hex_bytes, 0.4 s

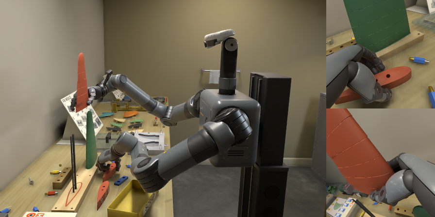R -338 269 1320, 8 39 -92, -99 -4 -10, 25, tips 20 27 125, 26 69 124, 6 69 123, -17 94 121. L -233 581 1352, 7 91 41, 98 0 -17, 44, tips 17 -16 124, 26 -77 125, 6 -76 124, -13 -40 66. Base. Camera 610, 0 21 98, 100 -2 0

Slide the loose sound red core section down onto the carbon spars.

800800800800800800E498008008008008008008008008008008008007EC80A82E800800800AF98017C58007EB860800800852802800800800800800800
